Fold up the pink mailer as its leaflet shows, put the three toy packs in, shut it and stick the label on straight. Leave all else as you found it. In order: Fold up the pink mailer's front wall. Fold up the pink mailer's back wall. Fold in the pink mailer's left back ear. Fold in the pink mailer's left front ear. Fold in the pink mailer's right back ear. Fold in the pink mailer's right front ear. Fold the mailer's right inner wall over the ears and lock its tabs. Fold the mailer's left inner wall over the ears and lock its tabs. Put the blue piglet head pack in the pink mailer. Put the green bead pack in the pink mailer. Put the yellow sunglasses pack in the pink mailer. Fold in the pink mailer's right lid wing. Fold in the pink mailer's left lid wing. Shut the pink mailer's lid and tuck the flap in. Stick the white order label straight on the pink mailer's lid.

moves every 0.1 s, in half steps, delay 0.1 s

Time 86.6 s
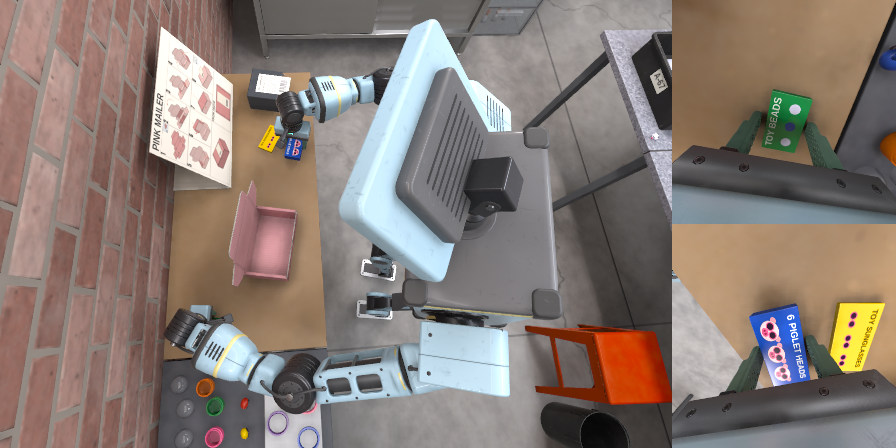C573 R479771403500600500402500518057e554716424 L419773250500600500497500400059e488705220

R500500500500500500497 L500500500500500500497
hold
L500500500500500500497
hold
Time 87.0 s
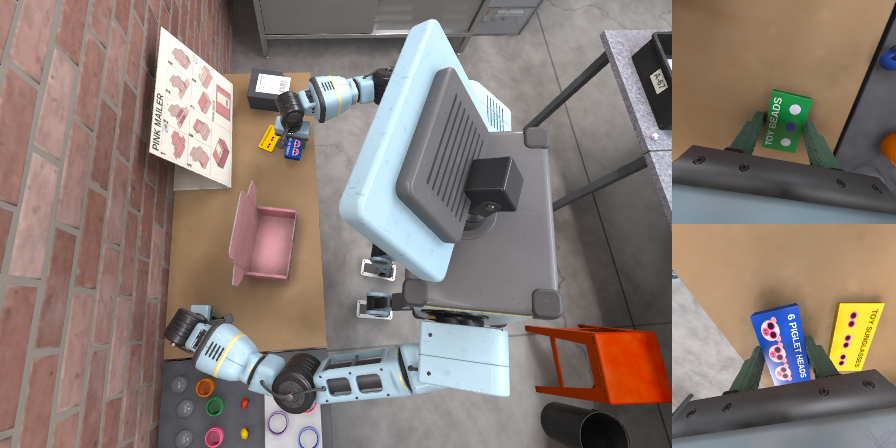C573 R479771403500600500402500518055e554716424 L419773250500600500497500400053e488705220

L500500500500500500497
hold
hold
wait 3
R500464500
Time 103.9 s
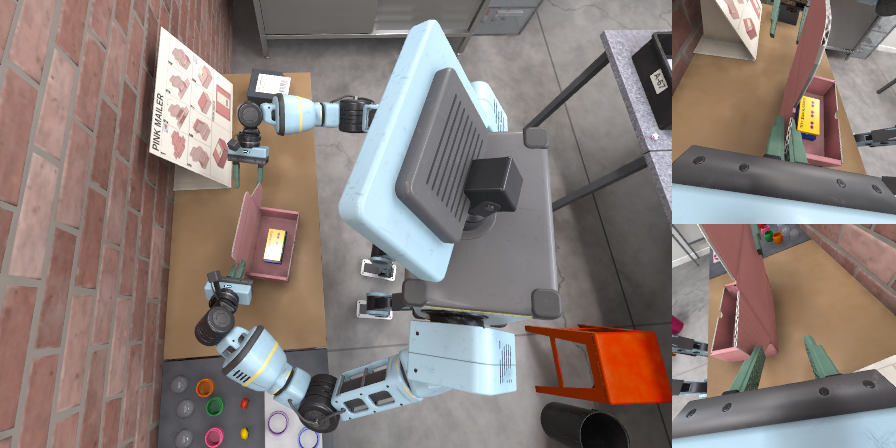C573 R447743350490562422401500512055e528720401 L445742294510562578599500487003e501720207

R507500465
R505500459
R502500458
R499500460
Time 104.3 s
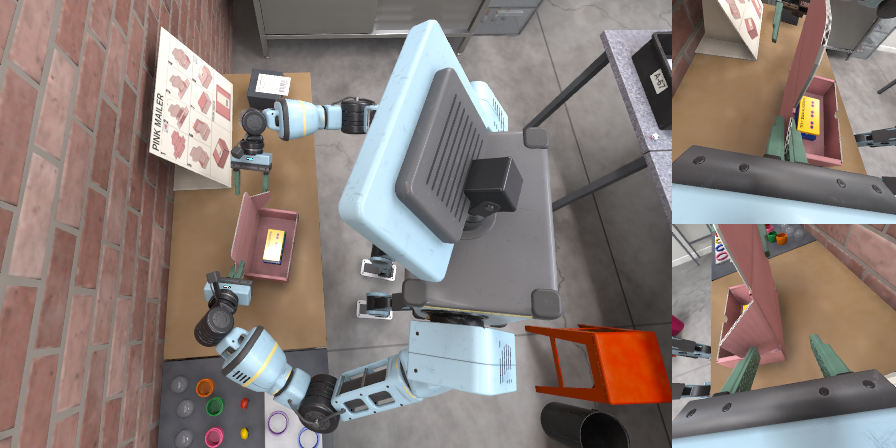C573 R449743343491562422401500512070e529722400 L445741293509562578599500488003e501720206

R495500461
R493500462
R492500464500500500482
R496500476
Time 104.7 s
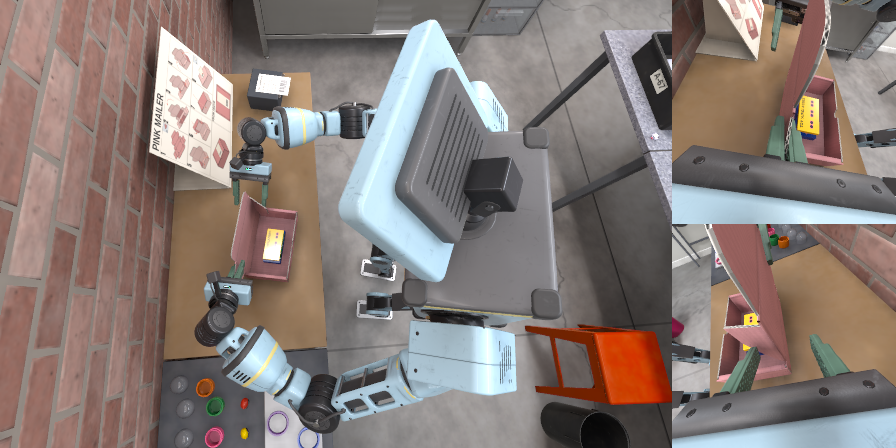C573 R448743336491562422401500511070e527723397 L445741293509562578599501488003e502720206

R500500489498502501470
R503500497
R504500498500500500479
R503500497
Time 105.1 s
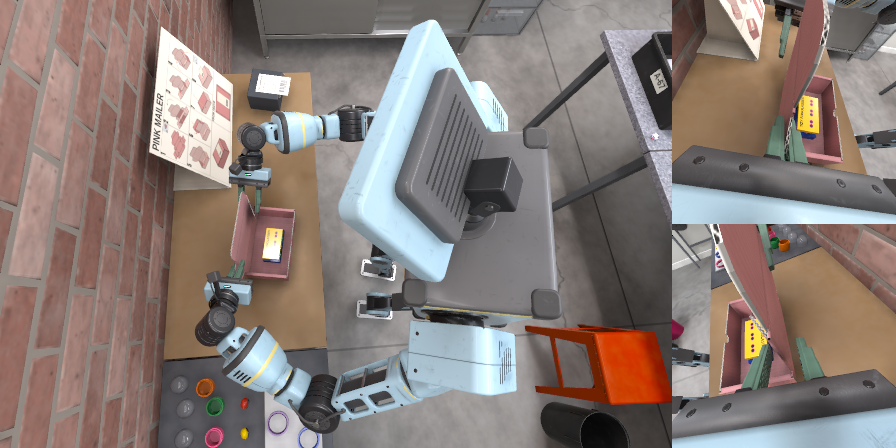C573 R448743332491561422401500512035e527724395 L445741294508562578599501489003e502720206

R501500497501500502479
R504500498
R504500498 L501498502499502498540
L501498502499500498540
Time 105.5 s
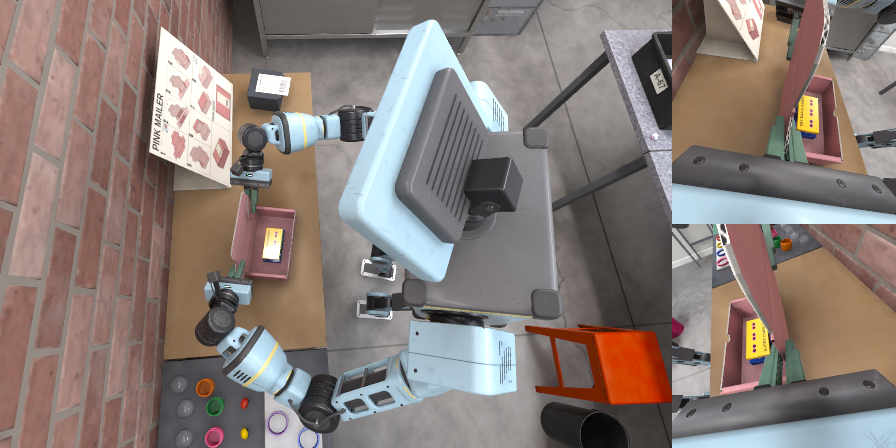C573 R450743332491562422401500511006e528724396 L445741294508562578599501488003e502720206

L500500500500500500535
hold
hold
hold
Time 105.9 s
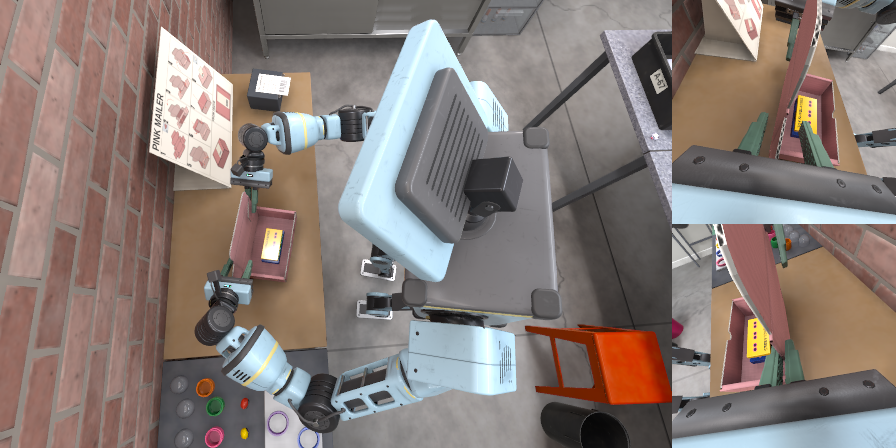C573 R449743332491562422401499511005e528724396 L445741294509562578599501488045e501720207

L499500492
L493502455
L487504415
L484504392
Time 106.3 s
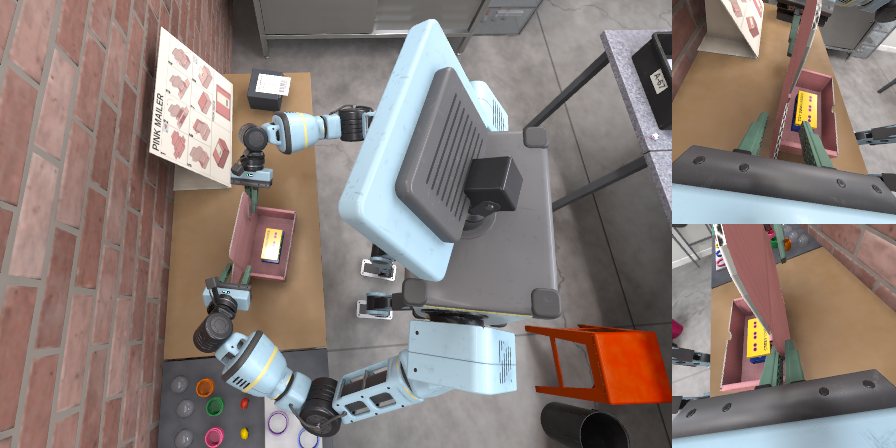C573 R449743332491562422401499512005e528724396 L444742287509562578599501488045e502720204

L479504401502500499481
L452510446
L430518498
L449514540
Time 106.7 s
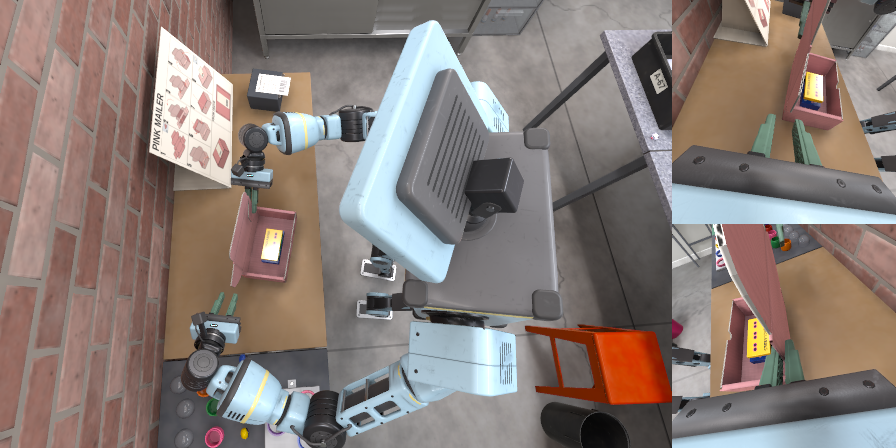C573 R450743331491562422401499512005e528724396 L436743271509561579599500488026e504717198

L488506555498500501515
L523500536e506506498
L543500510498500501522
L541500505
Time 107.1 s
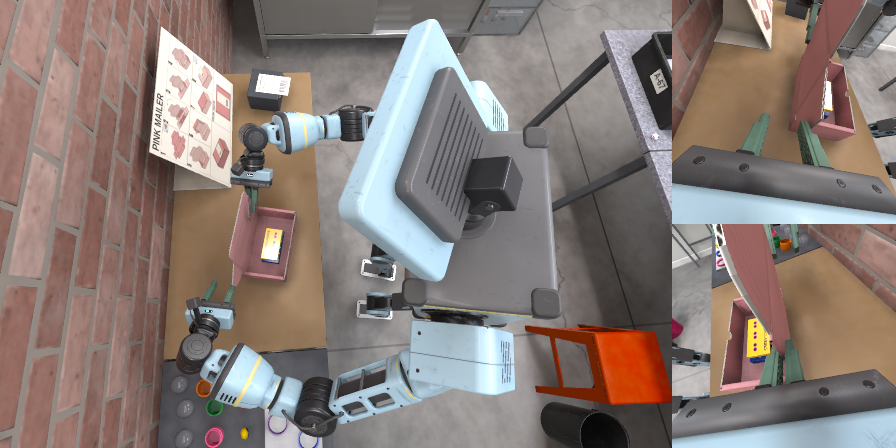C573 R450743332491562422401499511005e528724396 L435745279509562578599500488047e499716205

L531500513500500500516
L521500524
L517500530
R498500501500506500500 L514500533
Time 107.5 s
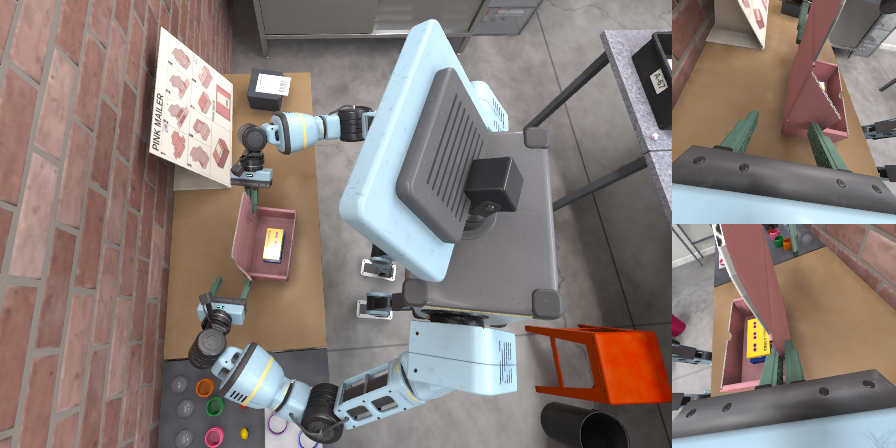C573 R450743332492562422400500510005e527724395 L441745282509562578599501488070e503719202

L513500536
L508500536
L504500537
L500498537
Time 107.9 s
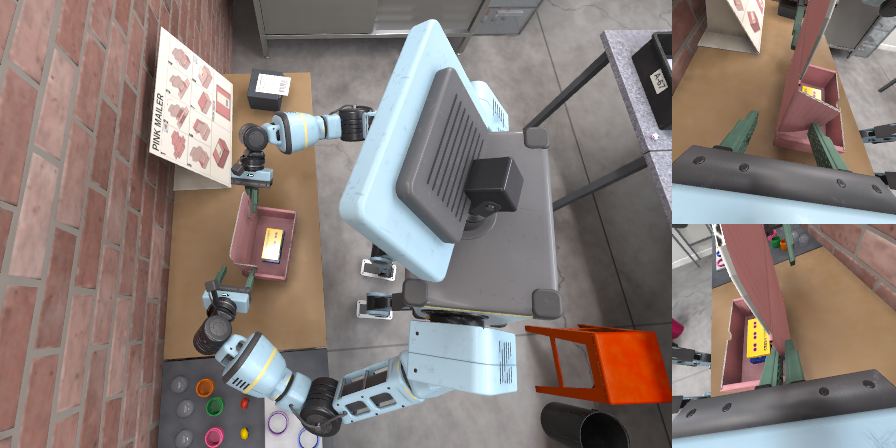C573 R450743332491562422401500512005e528724396 L443745290509562578599501488070e502720205

R499500498 L501500534499500498483
L502500521
L503500507502498499469
L503500501
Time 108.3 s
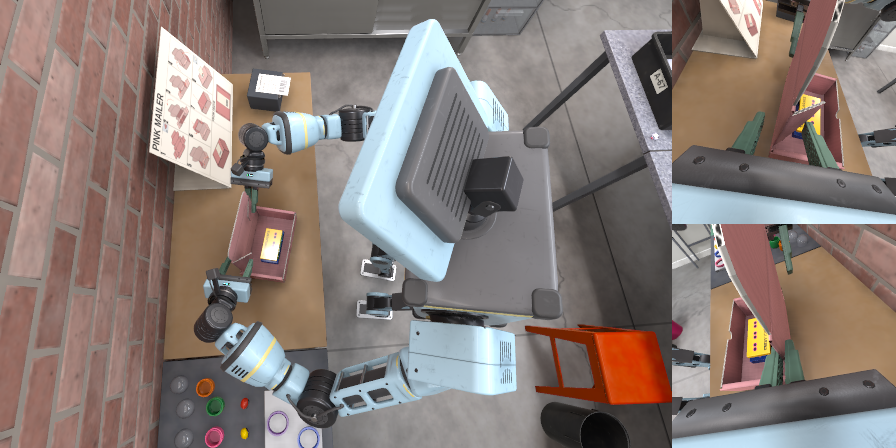C573 R449743332490562422401500513005e528724396 L444745295510562578599500488047e501720209

L504500500500500500478
L505500502
L505500502500500500478
L507500501
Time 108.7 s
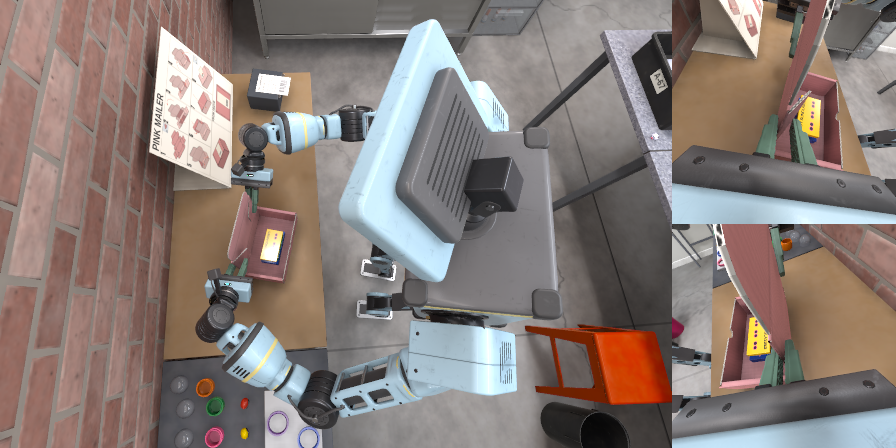C573 R450743332491561422401500511005e528724396 L444745295510562578599500488012e501721208

L508500503
hold
hold
L504500498500498500540
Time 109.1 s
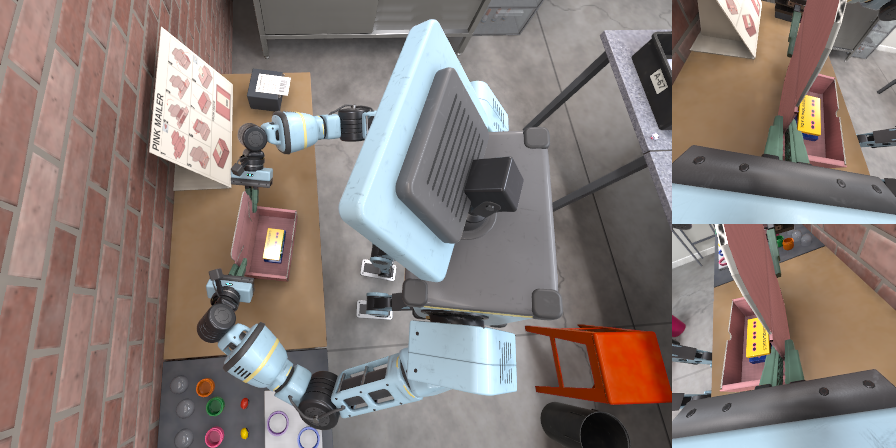C573 R450743332492562422400500510005e528724396 L445745295510562578599500487006e502721208

L506500493500498500540
L504500490500498500536
L501500482
L497492450
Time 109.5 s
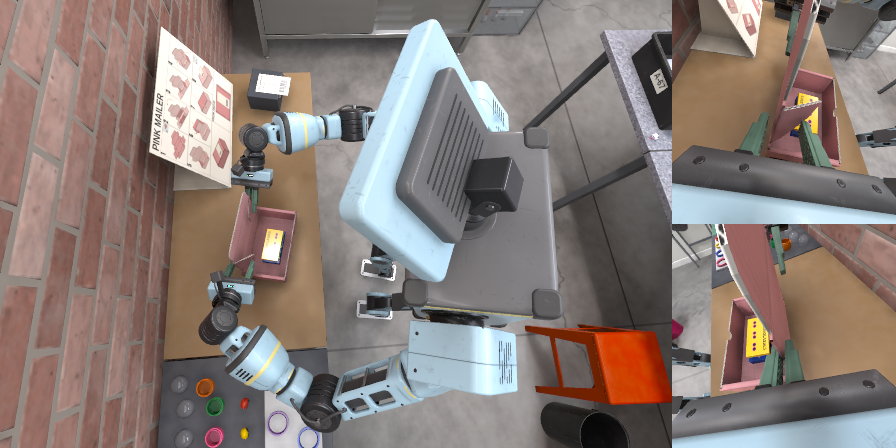C573 R450743332491562422401500512005e528724396 L446744294509562578599500488046e503721206

L488478423
L462454444492500501500
L440434490484502502500
L439428525482502503500
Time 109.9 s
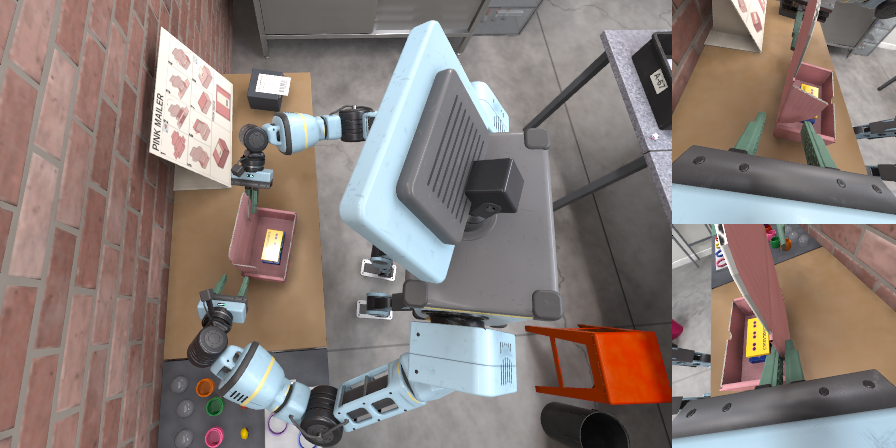C573 R450743331490562422401500512005e528724396 L441737282509565576599500488050e502718201

R499500503 L455440544483500501500
L482454568486500502500
L505464591488500503500
L514470602488500503500e473470565
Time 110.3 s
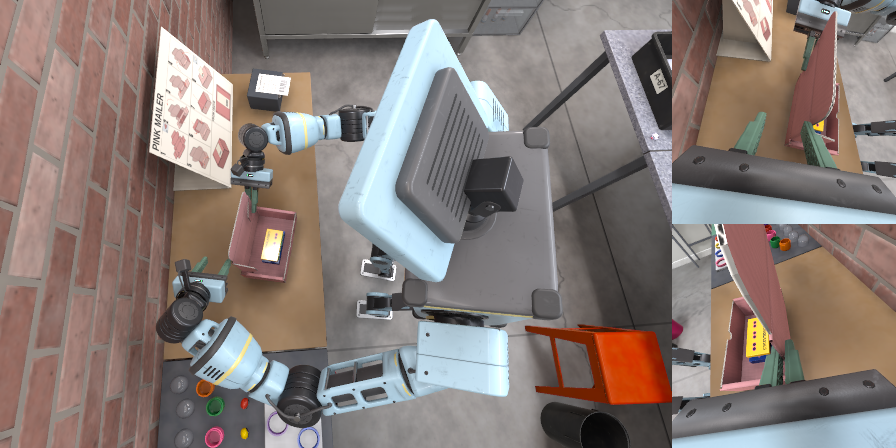C573 R450743332490562422401500512005e528724396 L433725294509573568599500488050e490706213

L514468609490500502500e473466572
L514470607490498502500
L514470602489498500500
L514470602490500502500
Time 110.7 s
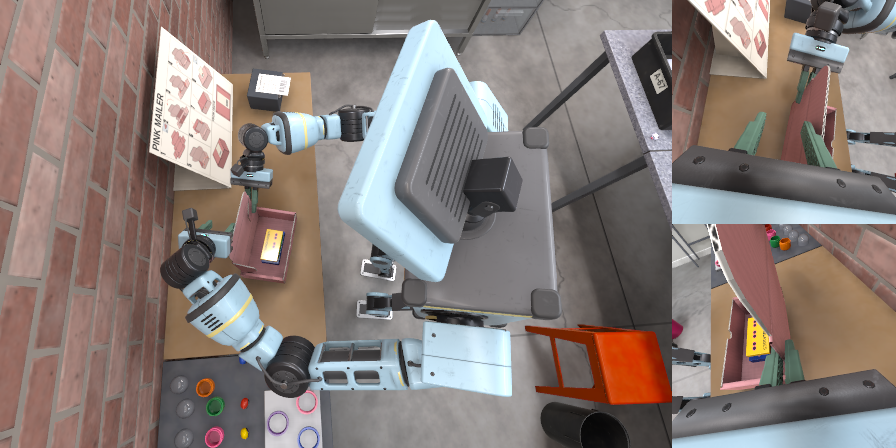C573 R450743332490562422401500512005e528724396 L436718317508579561599500488050e485699229

L516472597490500502500
L525484557
L537496515
L540508492
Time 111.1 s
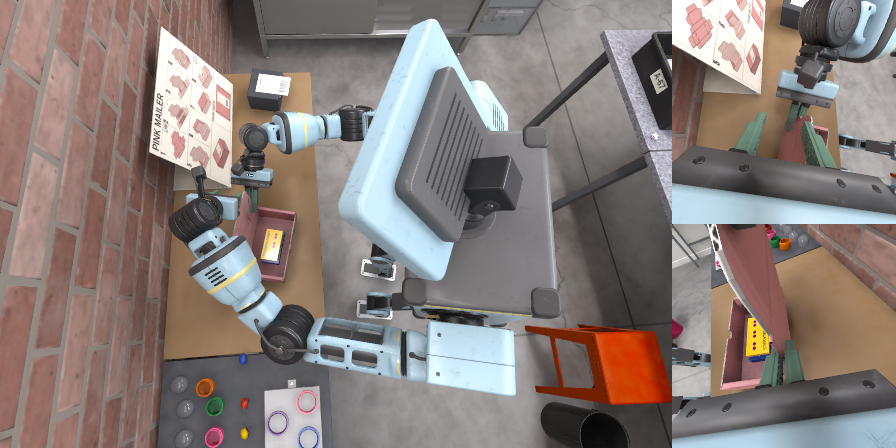C573 R450743332490562422401499512005e528724396 L441714333507582557599500488050e483692246

L540516492
L537526496e505524474
L532536498
L523546497
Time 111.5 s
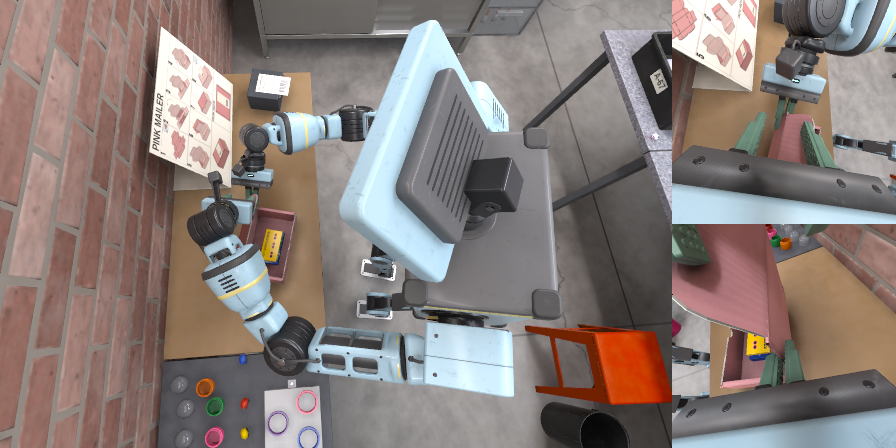C573 R450743332490562422401498511005e528724396 L449717332506582557599500488050e484697240

L514550498500500500493
L510540498
L511526500498500501486
L511520500
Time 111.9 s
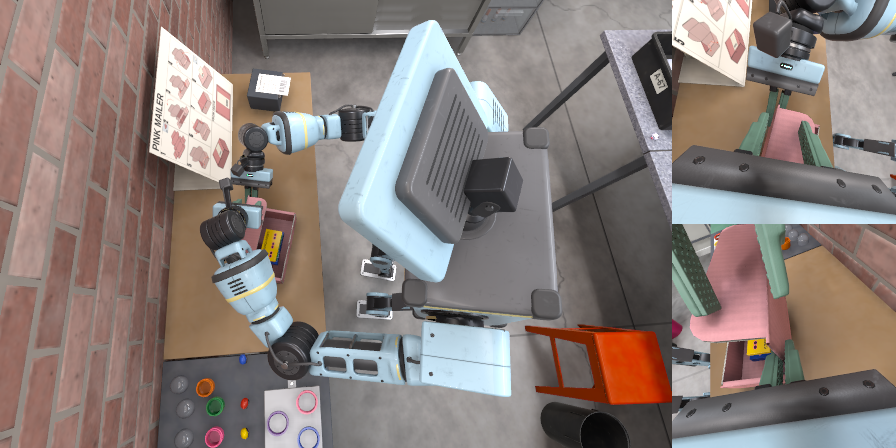C573 R449743332490562422401499512005e528724396 L453724331507582557599500488037e486702237

L511520500
hold
L506512500
hold
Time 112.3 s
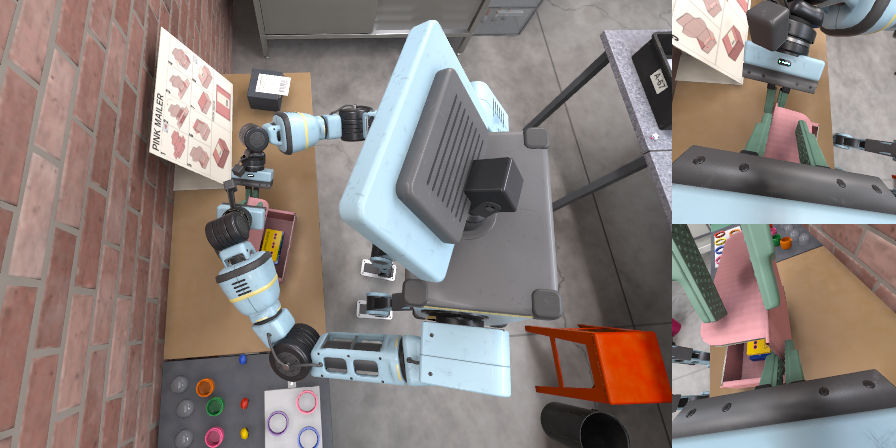C573 R450743332490563423401498511005e528724396 L454726331506582557599501488035e487704236

hold
R497500503497504497540
R500500506497508497540
R502498510497508497534
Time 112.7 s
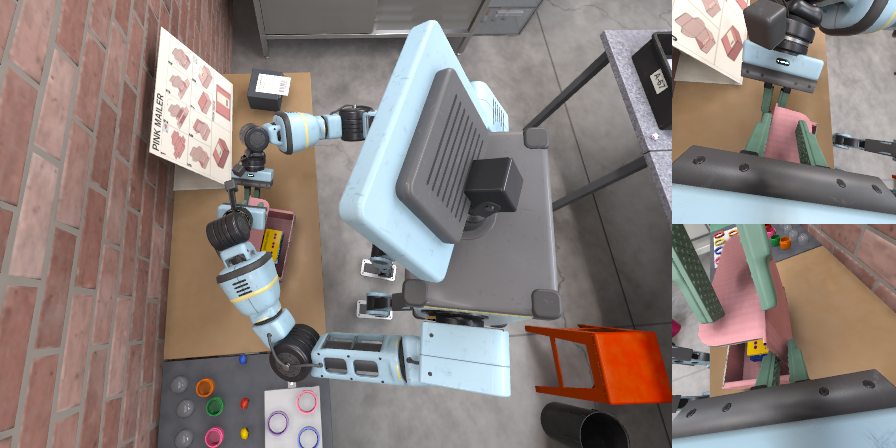C573 R450743332489562422401499513019e528724396 L454726331506582557599501488035e487704236

R502500516499508498500
R505508548
R502522579498502501460
R476536568496500500460
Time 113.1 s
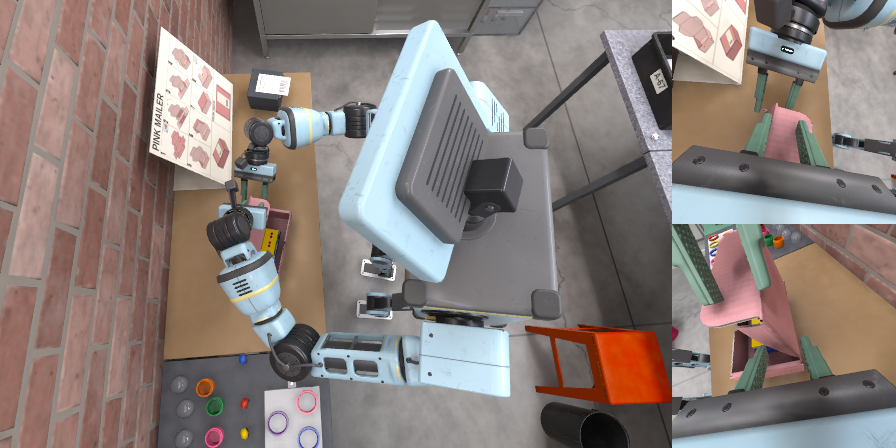C573 R451744340486562423401500517044e531725399 L455726331507582557599500488035e487704236

R446546531494500500464 L497506499500500500500
R439548495494500500500
R450546473496500502500 L498506496
R467540446498500501500 L507510495500506500500
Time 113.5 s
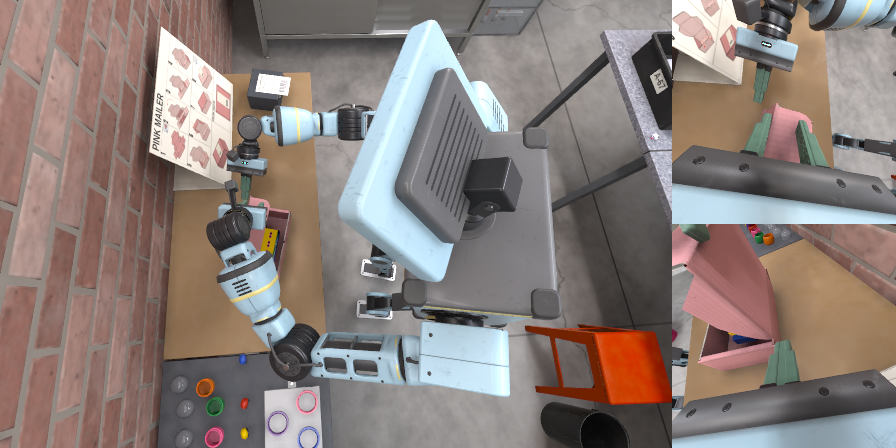C573 R441754345486558420401500517000e527723396 L454727331507582557599500488036e487705236

R484534429 L516514491500510500500
R501526435 L521520489498508501500
R517518452 L526524489
R532510472 L529528492
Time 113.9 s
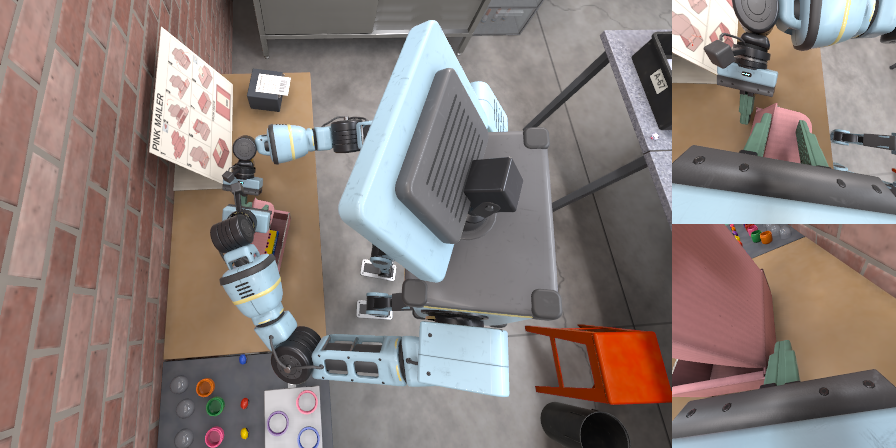C573 R438760332486558420401500517000e522724386 L458729330509582557599501483036e488706235

R540504488 L527532493500500500503
R530504494 L524536495500500504500
L522542495500500511500
L519540494503500518500
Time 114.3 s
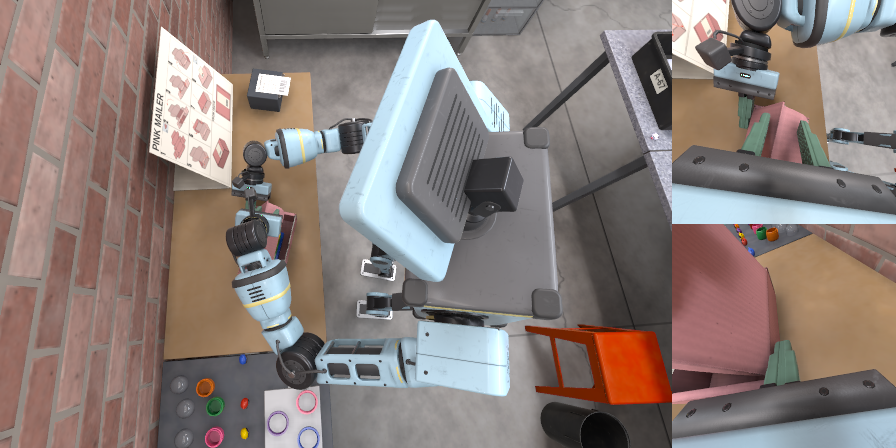C573 R445761329486558420402500517000e528729388 L465734329508582557598503483039e490711231

L517540493503498523500
L516538496504498524500
L514536497504500526500e518522471
L511534495504500526500e517520473
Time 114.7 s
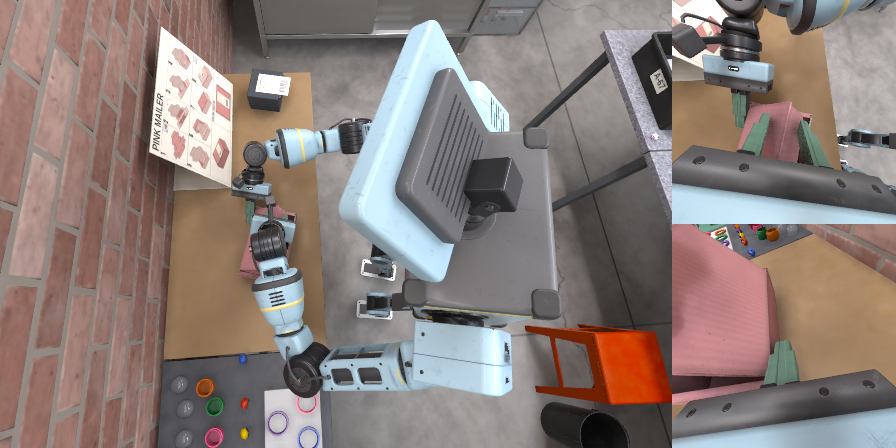C573 R445761329486558420401500517000e528729388 L469741328494580560597519483040e494717226

L507532495504498524500e519522477
L506532498503498523500
L504528498502500521503
L501526497503500518500
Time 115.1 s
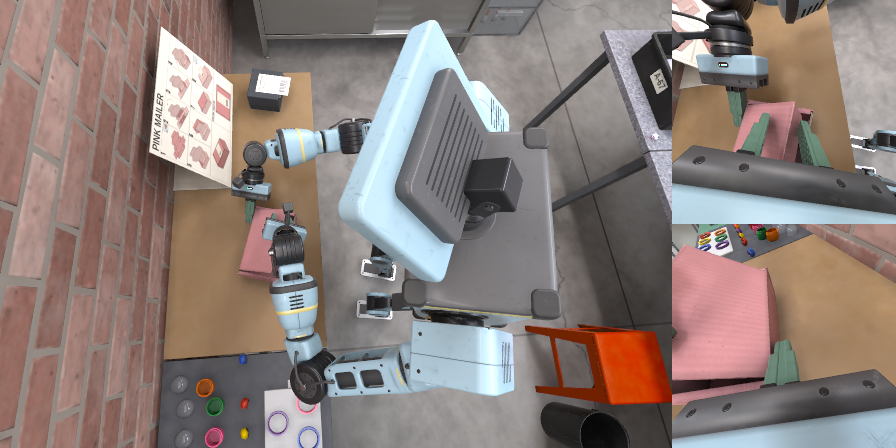C573 R444761329486558420401500517000e528729388 L472747328481577562592536484041e498721221

L501524497503500514500
L507520497498500496500
L514518497495500478519
L512516497493498468500
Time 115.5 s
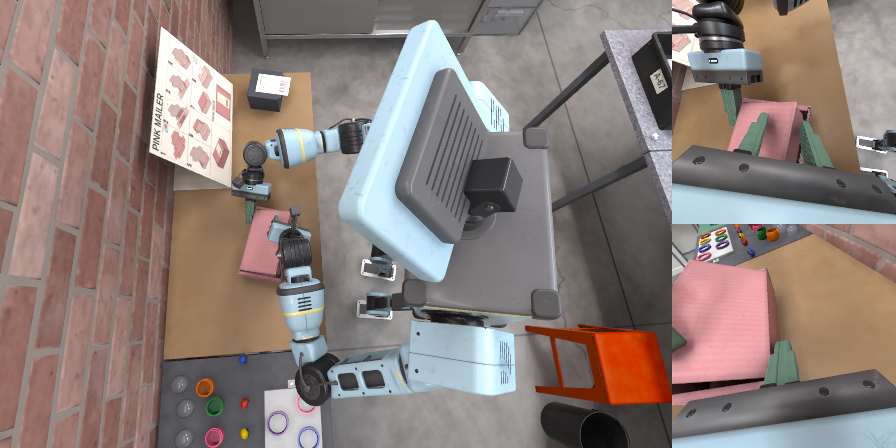C573 R445761329486558420401500517000e528729388 L474751327480576562591537484051e500724219

L507512497492500464500e488486513
R500500500 L503510497494500464500e485484517
L499506498494500464500
L500510500494500464500
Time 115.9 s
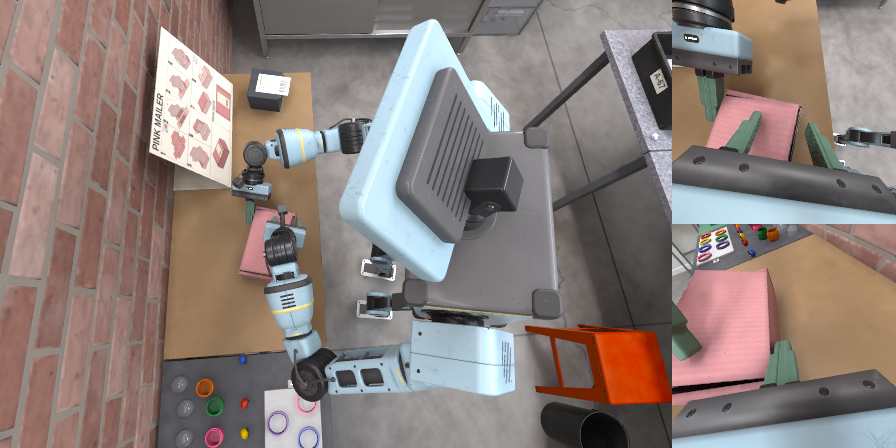C573 R445761329486558419401500517000e528729388 L476753327500581558598512483062e498722222

L498508501495500467500
L498508501495500472500
L497510499495500478500
L498512501498500486500
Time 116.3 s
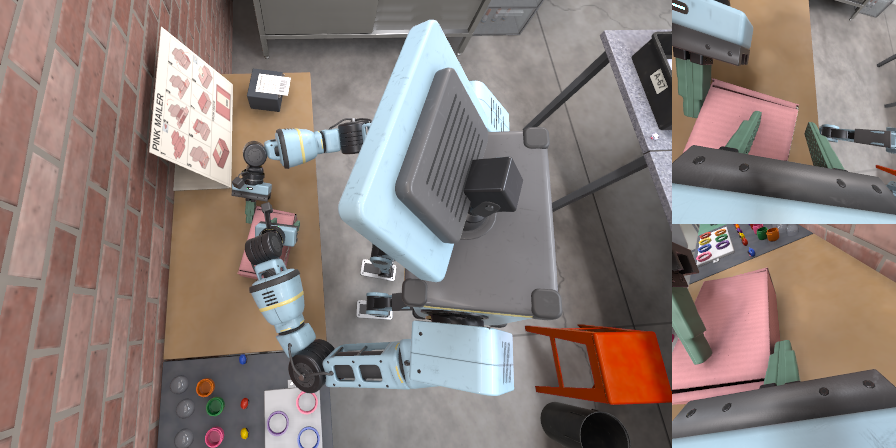C573 R445761329486558420401500517000e528729388 L475754327519581555598488483062e497721227

L498512501499500492500
L498508501
hold
hold
R498476538500504500500e507490532 L494474496
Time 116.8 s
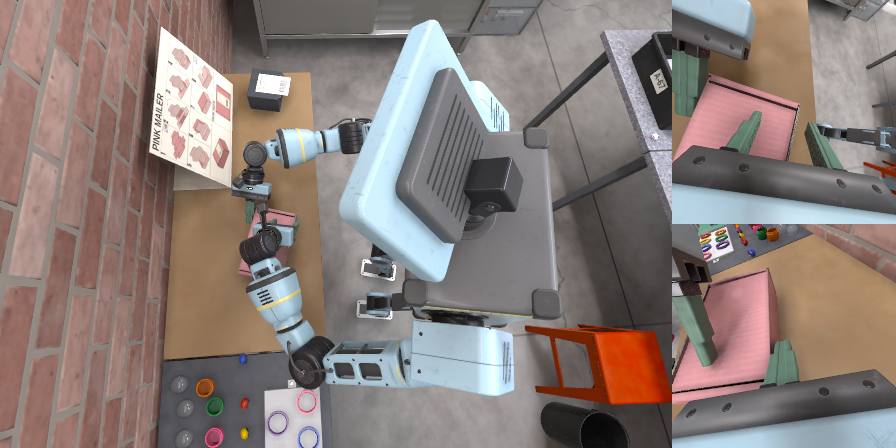C573 R445761329486558420401500517000e528729388 L475756327524580555597483483062e497721229

R500450574498508501500 L485446491499502503460
R520434580496508502500 L472450484500502506460
R547436563496504502500 L462474475501502508460
R560438556496500502500 L454484467503502507460
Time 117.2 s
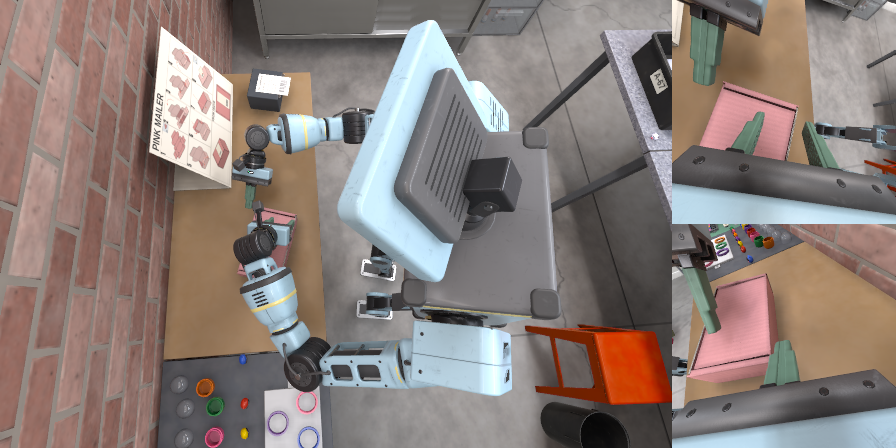C573 R446752341482557419402500521000e532727397 L472748325522581554597485483047e494718228

R561438553495500504500 L453484465503502507468
R556450557499500507500 L452486468501502508500
R547462561503502512540 L453486470501502508500e491478482
R535480564506504519540 L453486470501502508500
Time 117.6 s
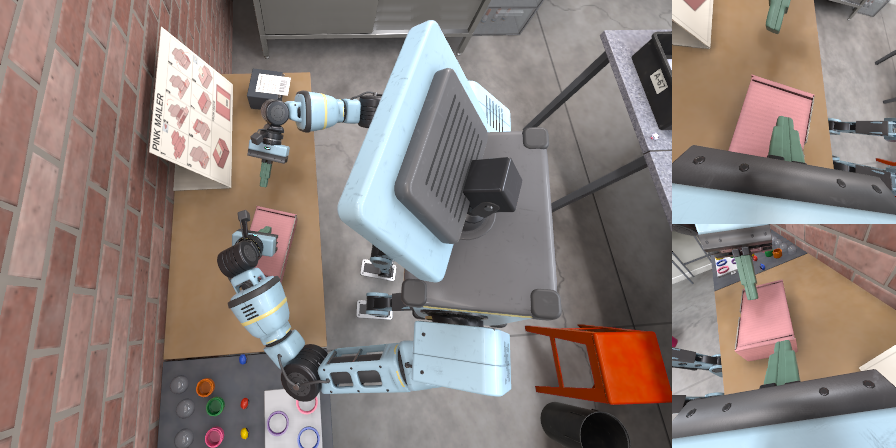C573 R459740353480555419403497522000e545726411 L461744317518581555598491481000e492714224

R528492568511506526540 L452486468502502510500
R523502571514506529540 L452486468502502510500
R520504574515506531527 L457486470501502508500
R517506573515506531500 L473492483
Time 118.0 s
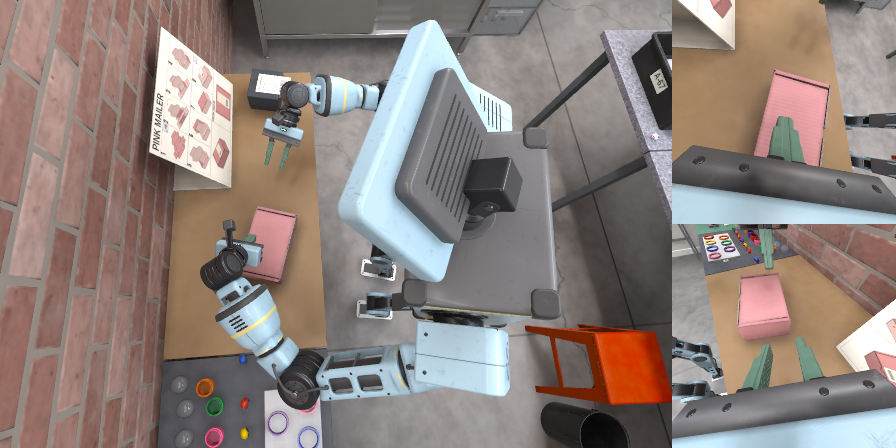C573 R466737368466556424406478525041e559724420 L451741310513582556598498479000e491710221

R517506573515508531500
R519506572516508533500
R519504572516508533500
R519504572515508531500
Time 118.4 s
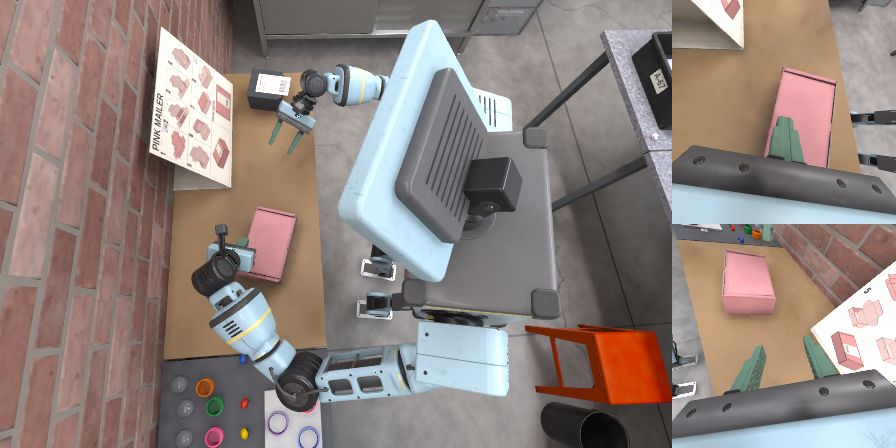C573 R470738384449554433416453527053e574722425 L448740308512582556598500479000e490709220

R519504572515508531500
R520504574515508531500
R519504572515506531500
R519504572515506531500
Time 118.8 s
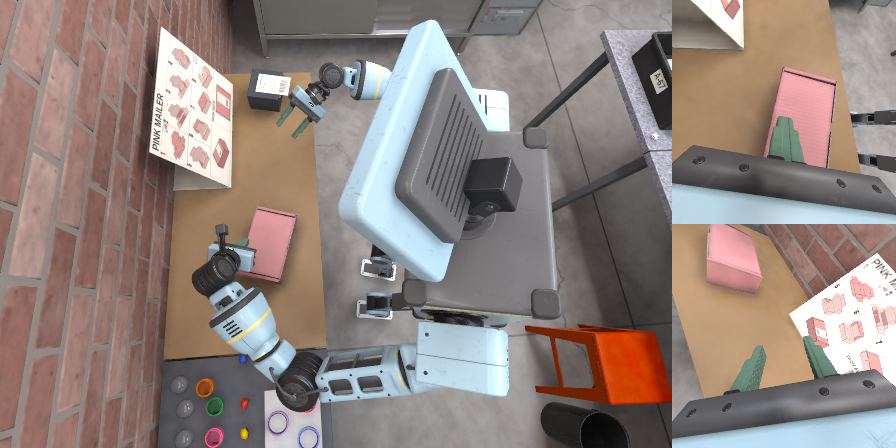C573 R474739400433546442431432525053e588723424 L448740308512582556598500479000e490709220

R521504571515508531500
R521502573516508533500
R519502572516508533500
R521502571515508531500
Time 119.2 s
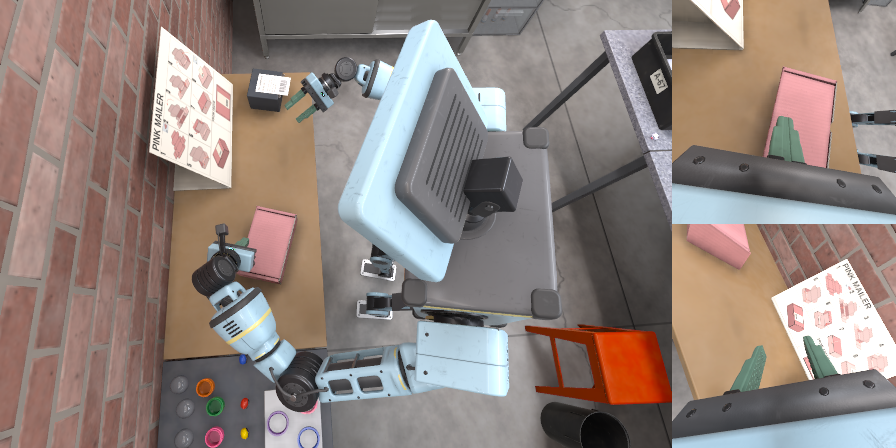C573 R479739416420534451451415520053e596728418 L448740308512582556598500479000e490709220

R520502570515508531500
R521500571515508531500
R521500571517508530500
R520500570517508530500
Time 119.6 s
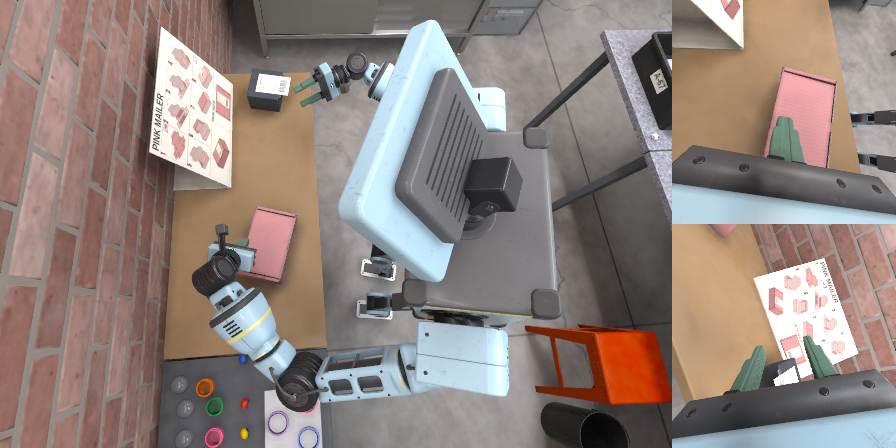C573 R483740432411519459474404512053e596735411 L448740308512582556598500479000e490709220

R518504566515506531500
R506512556512506523500
R491522541509504516500
R475534523504502509500
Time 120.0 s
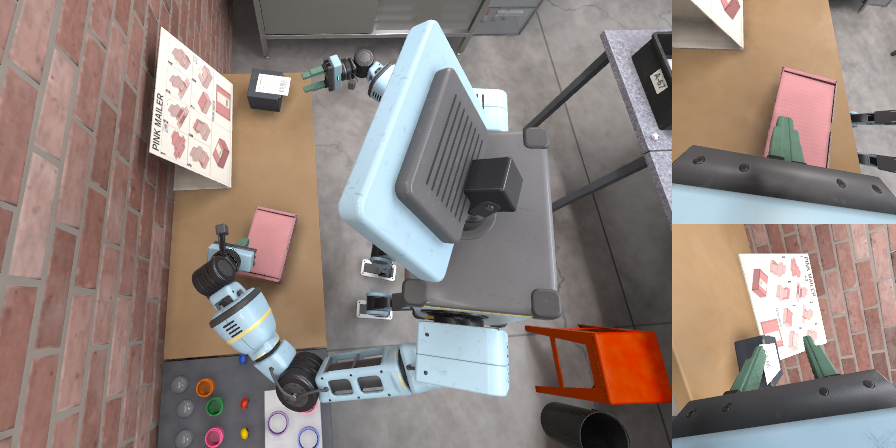C573 R487741447406503466496400502053e590738408 L448740308512582556598500479000e490709220

R465540510
R476526504
hold
hold
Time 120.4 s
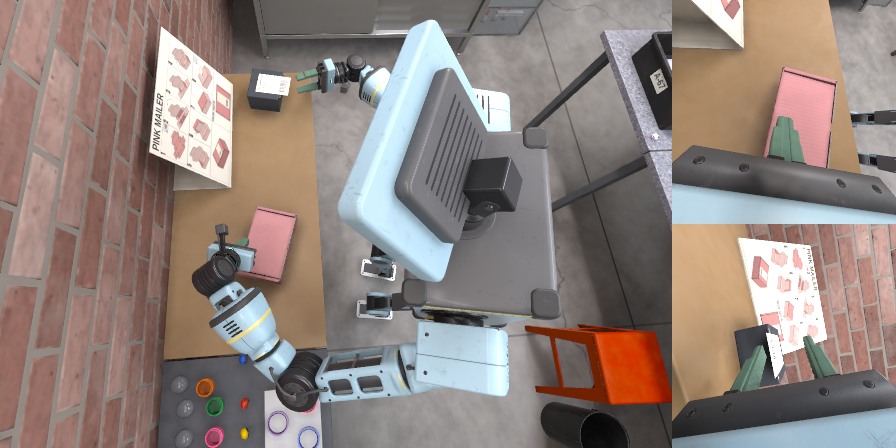C573 R481748450406500466500400500053e581739409 L448740308512582556598500479000e490709220

R500500500
R498504501500500500469
R492516506
R487528510
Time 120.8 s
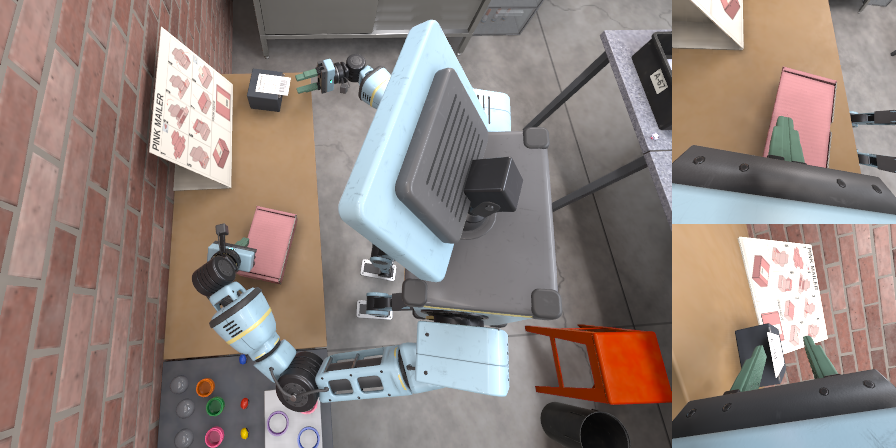C573 R481748450406500466500400500052e581738409 L448740308512582556598500479000e490709220

R481530512500498500500
R479524511
R473512507
R471504503
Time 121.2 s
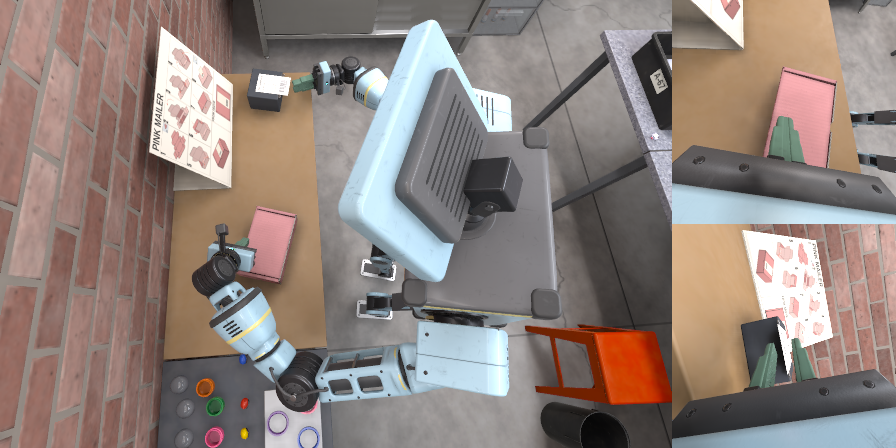C573 R477753453406499466501400500022e573737411 L448740308512582556598500479000e490709220

R477500503
R488500503
hold
R498500501
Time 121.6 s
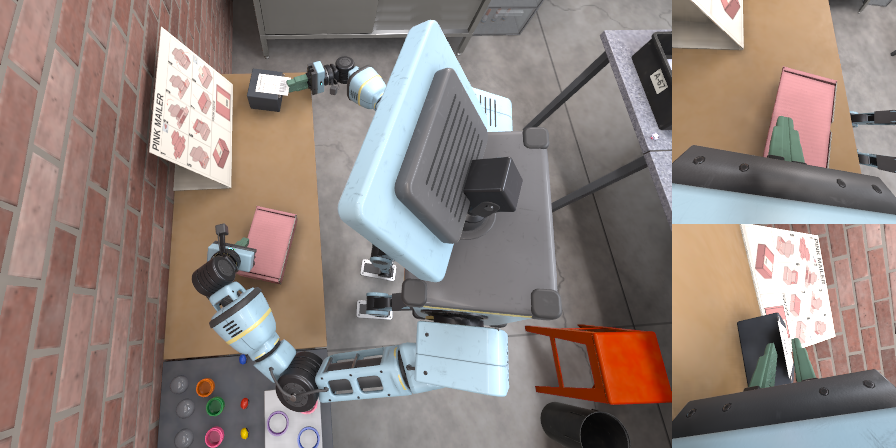C573 R472754453406500466500400500022e568735412 L448740308512582556598500479000e490709220

R500500500500500500478
R500500500
hold
hold
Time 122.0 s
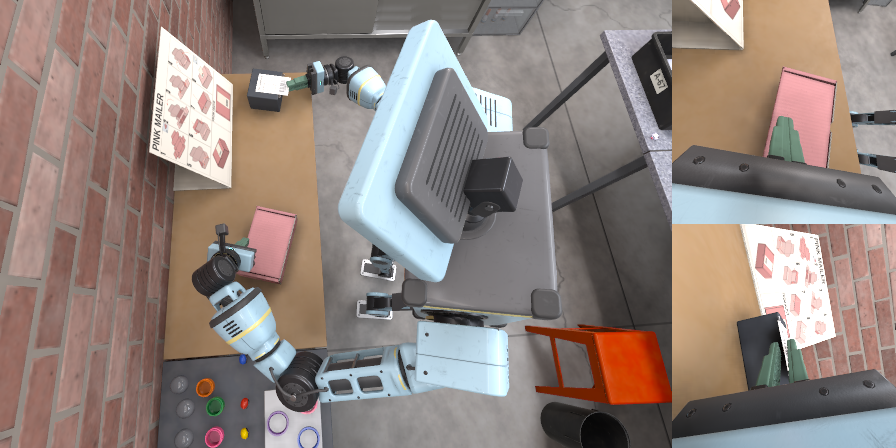C573 R472754453406500466500400500004e568735412 L448740308512582556598500479000e490709220

hold
Re510494509
Re518490517
R500500500502500499500e518488517
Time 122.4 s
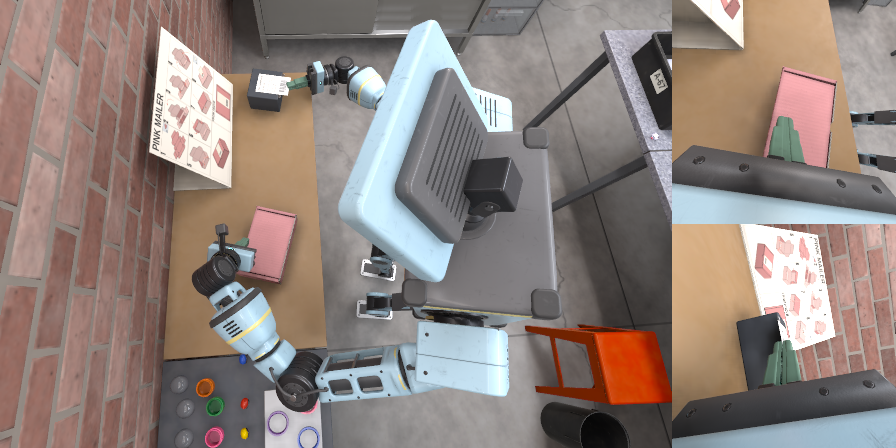C573 R472754453406499466500400500000e569734412 L448740308512582556598500479000e490709220

Re516486517
R500494500
R501482502e518492512
R501462497
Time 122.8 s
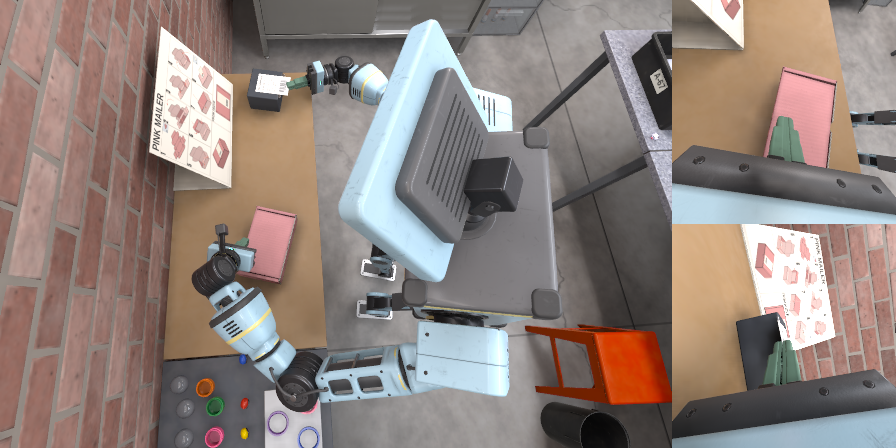C573 R472753453406500466500400500000e572732416 L448740308512582556598500479000e490709220

R504436490
R507432469
R503458434500502500500
R501486407
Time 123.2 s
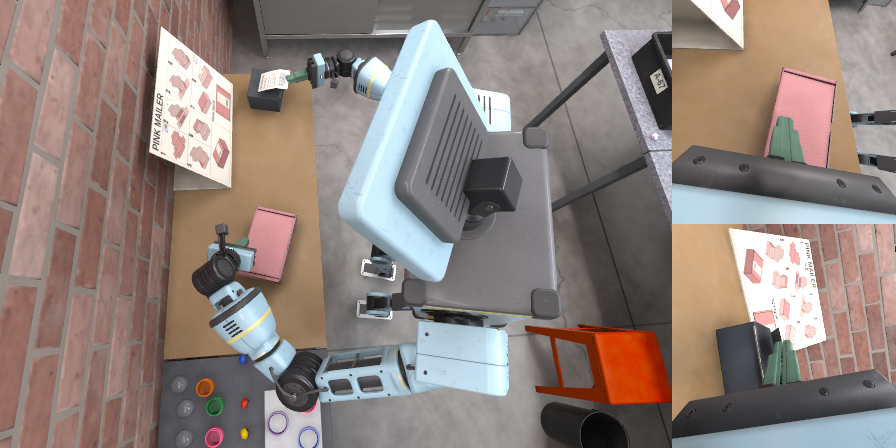C573 R473742450406500466500400500000e581731417 L448740308512582556598500479000e490709220

R499498397501502502500e554526463
R498498395501502502500e549520467
R499500392e543518467
R499500392500502500500e536516468
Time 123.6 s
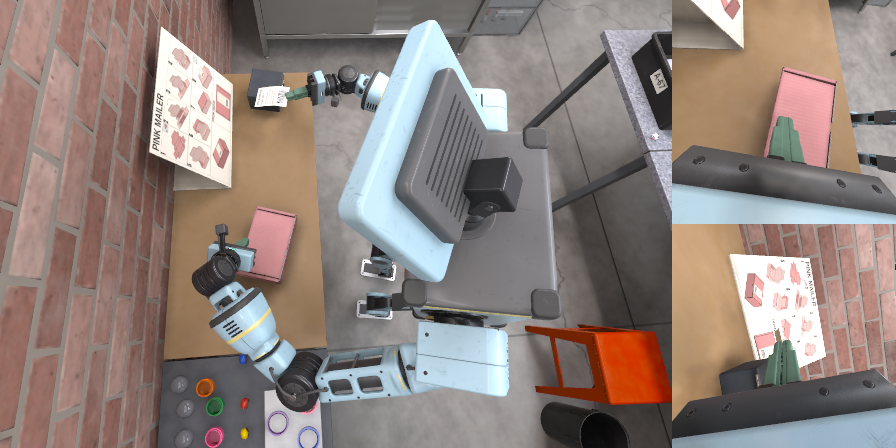C573 R473740428405500468500400500000e593736410 L448740308512582556598500479000e490709220

R498498395e532512472
R498500395501502502500e526508479
R498500395
R500500394500502500500
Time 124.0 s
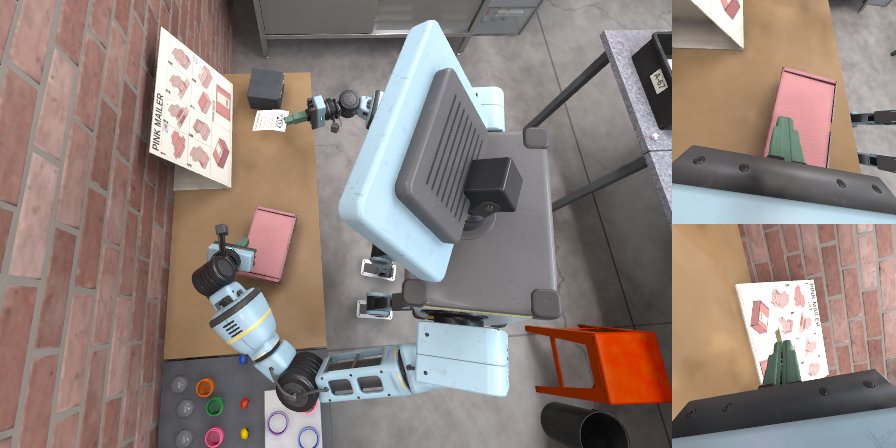C573 R473740405405500469500400499000e600739404 L448740308512582556598500479000e490709220

R500500394
R498498399
R497496408499500503500
R497496415499502503500e453448575
